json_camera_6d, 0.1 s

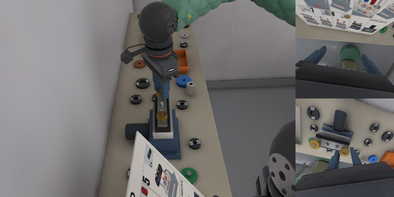R 39 -23 722, 8 73 67, -45 -58 68, 33. L 164 207 349, 8 74 67, 17 -67 72, 110. Camera 633, -8 -73 -67
{"right": {"position": [0.039, -0.023, 0.722], "rotation": [-0.889, 0.359, -0.286, -0.452, -0.576, 0.681], "gripper": 0.033}, "left": {"position": [0.164, 0.207, 0.349], "rotation": [-0.983, -0.059, 0.177, 0.170, -0.675, 0.718], "gripper": 0.110}}

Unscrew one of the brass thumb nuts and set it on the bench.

{"right": {"position": [0.037, -0.022, 0.722], "rotation": [-0.841, 0.410, -0.353, -0.536, -0.544, 0.646], "gripper": 0.042}, "left": {"position": [0.164, 0.207, 0.349], "rotation": [-0.983, -0.060, 0.176, 0.169, -0.674, 0.719], "gripper": 0.110}}
